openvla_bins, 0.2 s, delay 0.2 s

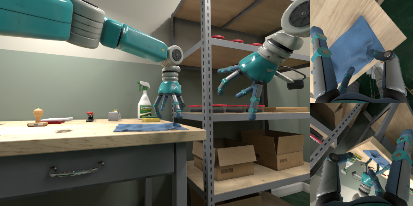R 232 -29 407, -30 64 71, -95 -12 -30, 53, tips 0 -33 123, 96 0 109, 0 33 124, -96 0 109. L 54 46 501, -1 100 7, 97 -1 23, 53, tips 0 33 123, 96 0 109, 0 -33 123, -96 0 108. Camera 974, 0 -100 5

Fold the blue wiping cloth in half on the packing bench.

128 127 128 128 128 128 108 128 128 128 128 128 128 128 128 128 128 128 128 129 128 128 128 128 128 108 128 128 128 128 128 128 128 128 128 128 128 128
